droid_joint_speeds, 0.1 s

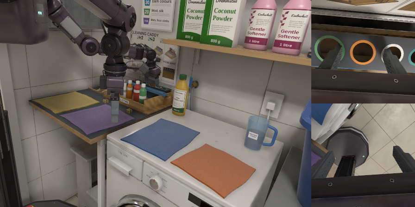R joints 95 56 -111 121 -74 -6 153, 383 -223 1045, 0 0 -100, 0 -100 0, 110. L joints 37 17 11 47 -8 -74 29, 637 460 940, 18 14 -97, 63 -77 0, 73. Torso joints 901. Base. Camera 367 -879 1321, 21 91 -35, 98 -19 8

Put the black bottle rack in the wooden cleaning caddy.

[0.00, 0.00, 0.00, -0.01, 0.00, 0.00, -0.01, 0.00, 0.02, 0.00, 0.01, 0.05, 0.00, -0.07, 0.00, 0.39, 0.000, 0.000, 0.000, 0.00]
